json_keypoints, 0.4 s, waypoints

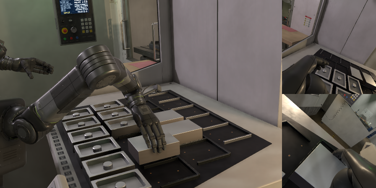R 275 -553 896, -6 -7 -100, -64 -76 9, 96, tips 19 -8 123, 20 116 118, 4 111 124, -13 111 120, -28 103 102. L 445 38 1096, -11 -87 -49, -97 19 -12, 96, tips 15 12 123, 21 -106 124, 4 -106 125, -13 -107 122, -28 -104 102. Camera -634 -923 1373, 88 39 -29, 38 -92 -7
{"right": {"points": [283.0, -545.1, 1015.3, 312.5, -509.2, 890.4, 237.8, -597.3, 901.3], "thumb": [19.4, -8.1, 123.4], "index": [19.9, 115.6, 118.4], "middle": [3.6, 111.1, 124.1], "ring": [-13.3, 110.5, 120.2], "little": [-28.3, 103.4, 102.2]}, "left": {"points": [457.4, 141.9, 1154.0, 388.3, 48.5, 1088.8, 501.3, 26.9, 1102.9], "thumb": [15.0, 12.0, 123.1], "index": [21.1, -105.6, 124.2], "middle": [4.0, -106.2, 125.3], "ring": [-12.6, -106.9, 121.5], "little": [-28.1, -104.4, 102.2]}}

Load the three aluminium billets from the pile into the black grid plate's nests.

{"right": {"points": [282.4, -585.9, 1025.0, 309.9, -551.7, 900.0, 238.4, -637.1, 911.1], "thumb": [16.5, 25.0, 123.9], "index": [20.0, 93.0, 125.2], "middle": [4.3, 95.0, 125.5], "ring": [-12.4, 102.8, 122.3], "little": [-28.3, 104.1, 102.9]}, "left": {"points": [457.0, 142.8, 1153.8, 387.9, 49.3, 1088.6, 501.0, 27.8, 1102.8]}}
